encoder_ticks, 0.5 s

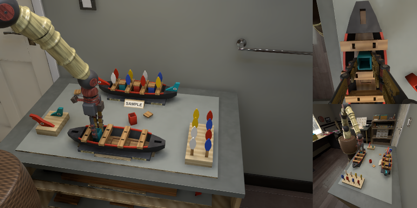R joints 35 17 36 98 0 30 56, 448 -292 102, -1 1 -100, 100 -2 -1, 36. Torso joints 318. Base. Camera -464 -735 966, 79 14 -59, 17 -99 -1
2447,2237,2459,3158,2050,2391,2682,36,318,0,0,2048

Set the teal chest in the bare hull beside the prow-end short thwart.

2448,2246,2463,3154,2050,2382,2681,27,318,0,0,2048
